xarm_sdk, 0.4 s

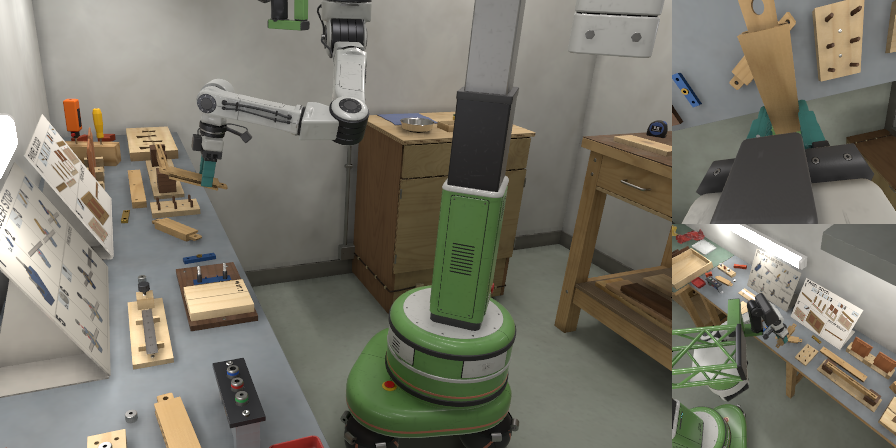R 563 388 136, 18 5 -98, 64 -76 8, 39. Base. Camera -277 1631 622, 33 -87 -38, -93 -37 4
arm.set_servo_cartesian([563.0, 387.7, 136.5, 175.2, -9.6, 40.8])
arm.set_gripper_position(356)
base.move(0.0, 0.0, 0.0)

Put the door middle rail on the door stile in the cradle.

arm.set_servo_cartesian([642.9, 321.9, 147.0, 174.3, -24.9, 41.6])
arm.set_gripper_position(4)
base.move(0.0, -0.1, 0.0)
